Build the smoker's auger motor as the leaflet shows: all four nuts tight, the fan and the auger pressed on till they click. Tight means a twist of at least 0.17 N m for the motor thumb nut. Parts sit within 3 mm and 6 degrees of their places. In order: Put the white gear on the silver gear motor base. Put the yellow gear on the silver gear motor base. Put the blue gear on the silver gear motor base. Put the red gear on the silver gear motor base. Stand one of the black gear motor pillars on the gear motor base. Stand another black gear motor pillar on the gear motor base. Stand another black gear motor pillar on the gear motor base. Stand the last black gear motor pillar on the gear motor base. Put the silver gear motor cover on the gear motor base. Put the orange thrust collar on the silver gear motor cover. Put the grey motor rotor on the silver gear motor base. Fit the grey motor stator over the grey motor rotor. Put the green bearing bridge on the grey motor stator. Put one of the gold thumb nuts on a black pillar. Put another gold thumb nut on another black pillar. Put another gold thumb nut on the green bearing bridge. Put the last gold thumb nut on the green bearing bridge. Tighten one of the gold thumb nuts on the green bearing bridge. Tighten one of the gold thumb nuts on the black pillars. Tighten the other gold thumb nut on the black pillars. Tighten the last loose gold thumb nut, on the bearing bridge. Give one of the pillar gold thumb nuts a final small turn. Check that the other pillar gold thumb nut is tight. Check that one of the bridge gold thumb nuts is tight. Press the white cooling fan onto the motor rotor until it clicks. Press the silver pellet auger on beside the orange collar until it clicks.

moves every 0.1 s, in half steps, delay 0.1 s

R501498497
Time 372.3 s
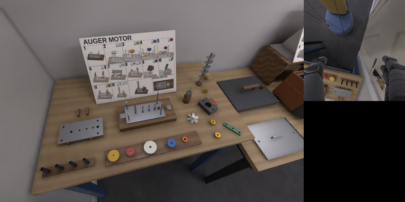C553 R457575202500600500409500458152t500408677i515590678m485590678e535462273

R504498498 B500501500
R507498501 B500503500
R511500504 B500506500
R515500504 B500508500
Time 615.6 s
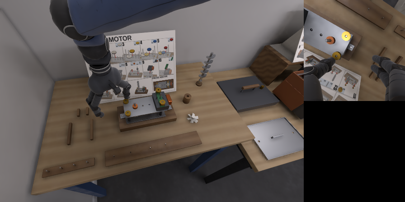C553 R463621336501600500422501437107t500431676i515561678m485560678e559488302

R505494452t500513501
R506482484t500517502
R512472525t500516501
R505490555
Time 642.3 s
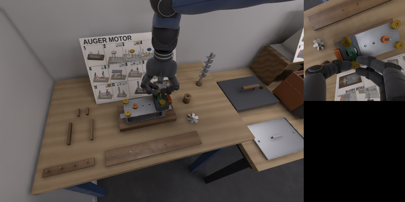C553 R510617351501600499401501517008t500483657i515514660m485514659e606495313

R498496496500536500500e501512502
R498496496500536500500
R498496496500536500500
R498496496500534500500t500513494m500488494
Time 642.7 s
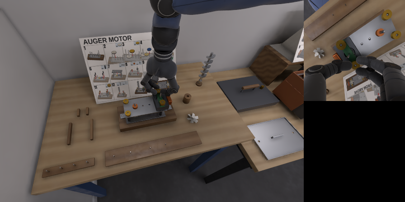C553 R510617350501600499409501542008t500483657i515514660m485514659e606497313

R499496498500522500500
hold
hold
Rt500510495i500492495m500491495
Rt500503499i500497499m500497499e497494499
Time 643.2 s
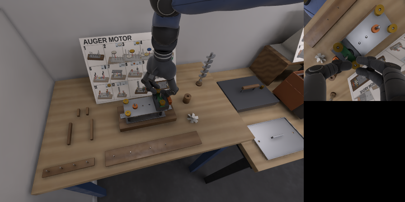C553 R510617350501600499415501553008t500483657i515513660m485514659e607498314

Rt500499500i500501500m500501500
Rt500498500i500502500m500502500e497496499
Rt500497499i500503499m500503499
Rt500496500i500504500m500504500
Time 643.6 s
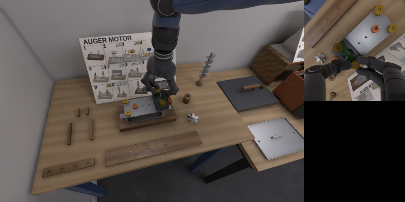C553 R510617350501600499415501553012t500481658i515515660m485516660e606496313

Rt500495501i500507500m500505500
Rt500497501i500507500
Rt500499501i500504500
Ri500501500
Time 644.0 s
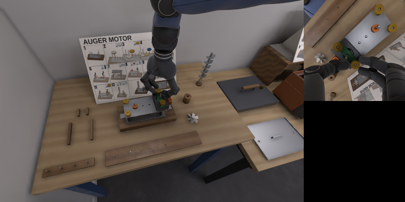C553 R510617351500600499415501553022t500476658i515521660m485521660e607496313

Ri500499500
R498496496e493496499
R498492496e492486497
R498476496e496480495
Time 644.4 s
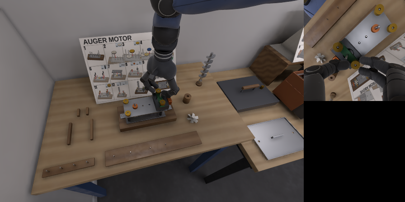C553 R510617350500600499415501553023t500477659i515522660m485522660e606496313

R496460495502496499500
R479456492502472499500
R457464487500446500500
R444478484500430500500e440474490
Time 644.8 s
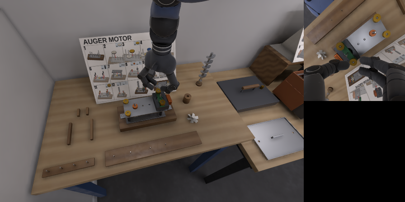C553 R507610350500600499409501540023t500477659i515522660m485522660e605490312

R441488485500424500500e435476488
R440492483500422500500e436490490
R442496483500422500500e439498491
R442496484501422502500
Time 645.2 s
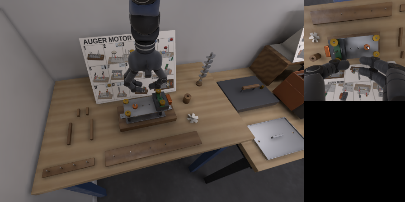C553 R494608347501600499401501485023t500477659i515522660m485522660e592484309

R442498484501422502500
R440500483502422499500
R442508483502424499500e429490479
R451530485501436502500e439506486
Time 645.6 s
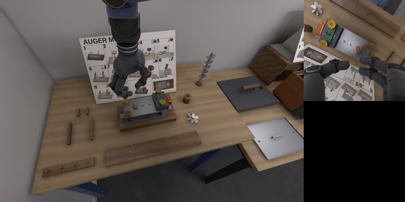C553 R482608344501600500426501432023t500477659i515522660m485522660e579482306

R464552488501452502500
R481558493501474502500
R495550498e490548511
R501538497e497544512
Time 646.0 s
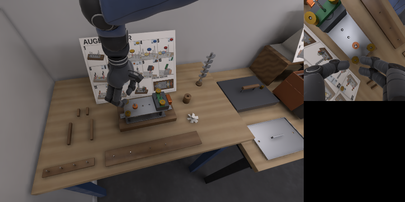C553 R475619343501600500450500414023t500477659i515522660m485522660e569484304

R500528496e494532507
R498514496e493522503
R498510496
hold
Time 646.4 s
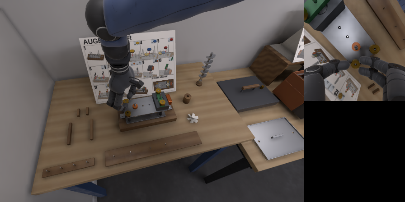C553 R475625343500600500449500414023t500477659i515522660m485522660e568490306

R501500497
hold
hold
Rt500504500i500496500m500496500
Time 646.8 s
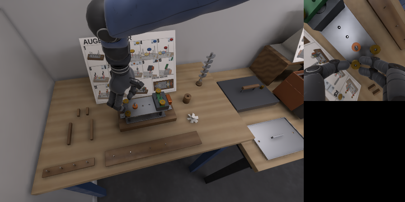C553 R476626343500600500449500414023t500477659i515522660m485522660e569491306

Rt500505500i500495500
Ri500495500m500496500
Rt500504500i500495500m500496500
Rt500498500i500499500m500496501
Rm500496501
Rt500502498i500497498m500499499
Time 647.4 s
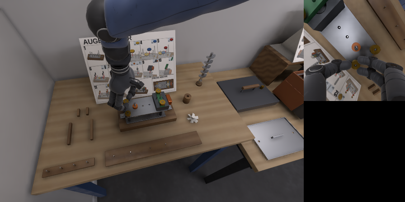C553 R476626343500600500449500414014t500480659i515517661m485516660e569491306

Rt500509495i500493496m500495496
R499498498t500510495i500492496m500494496
Ri500492496m500493496
Rt500508496i500491496
Rt500509496m500493497
hold
Rm500492497
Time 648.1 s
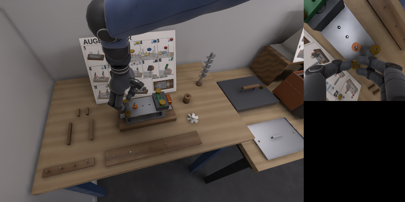C553 R476626343500600500449500414009t500483657i515515659m485515659e569491306

hold
R498496496500508500500
R498496496500522500500
R501496497500532500500t500510495i500490496m500492496
R501496497500536500500i500491496
